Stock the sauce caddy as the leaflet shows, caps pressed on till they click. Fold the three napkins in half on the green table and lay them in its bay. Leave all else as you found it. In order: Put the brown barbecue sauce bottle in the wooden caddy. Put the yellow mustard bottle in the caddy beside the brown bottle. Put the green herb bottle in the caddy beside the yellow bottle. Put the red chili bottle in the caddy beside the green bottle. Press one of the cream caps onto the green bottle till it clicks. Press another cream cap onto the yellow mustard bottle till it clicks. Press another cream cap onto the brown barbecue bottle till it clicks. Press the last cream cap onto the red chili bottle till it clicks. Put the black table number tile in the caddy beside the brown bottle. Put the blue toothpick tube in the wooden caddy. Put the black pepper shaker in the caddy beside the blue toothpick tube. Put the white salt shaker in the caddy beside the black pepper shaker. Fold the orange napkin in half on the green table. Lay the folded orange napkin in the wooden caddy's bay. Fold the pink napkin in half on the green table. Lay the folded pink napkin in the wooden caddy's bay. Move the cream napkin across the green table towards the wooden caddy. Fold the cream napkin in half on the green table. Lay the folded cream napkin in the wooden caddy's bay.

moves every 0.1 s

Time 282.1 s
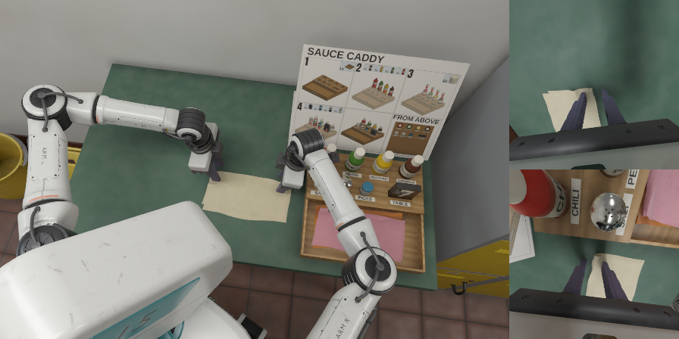C567 R520756347486599503484501401035e555687275 L474756356515599497516500599036e390675358

R500504496 L499503495
R499504495 L499503495
R499504495 L498503495
L498503496
R500504497
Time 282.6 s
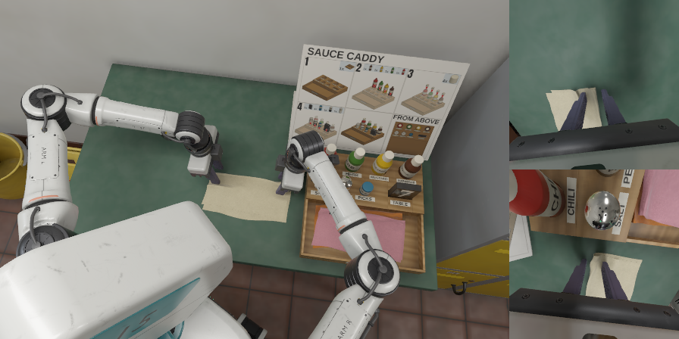C567 R519756346486599503484501401035e556687274 L473756354515599497516500599036e389675358

hold
L499503499500500501500
hold
hold
R500504498499500500496 L499503498500500500495
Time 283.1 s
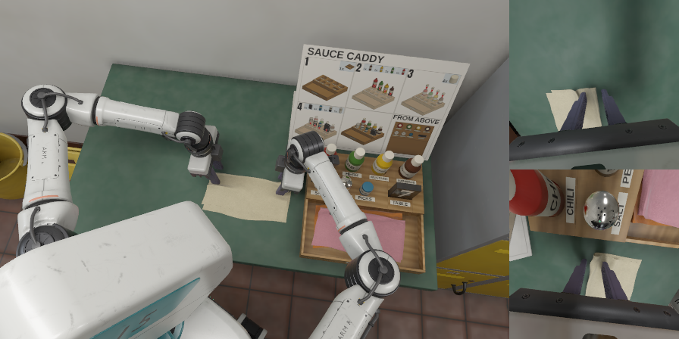C567 R519756346486599503484501401035e556687274 L473756354515599498516500599036e389675358

R500505497 L499504497
R500505496500500500491 L499504496500500500490
R500504496 L499504495
R500505496500500500493 L499504498500500501495
R500505495 L499504497
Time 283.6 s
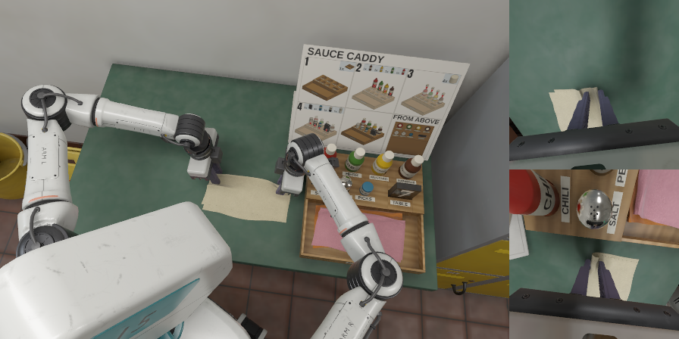C567 R519756344486599503484501401019e557687273 L473756352515599498516500599021e389675358

R500505496500500500496 L499504497500500500494
R500505495 L499504496
R500505496499500500494 L498504496499499500494
R500505495 L498504495
R500505494499500500495 L498504495500500501495
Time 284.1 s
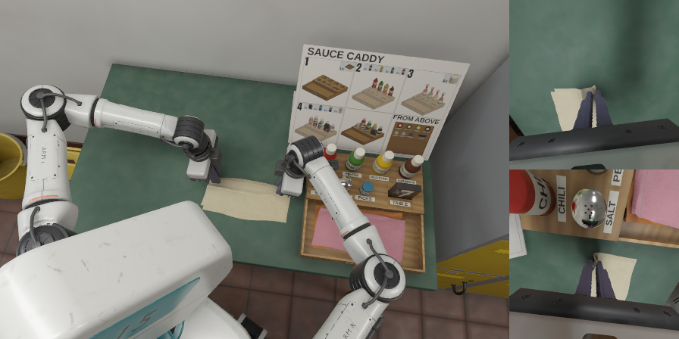C567 R519756343486599503484501401003e558687272 L473756351515599498515500599002e389675358

R500505493499500500495 L498504494
R501506496 L498504494
R501506495
L498505496
hold
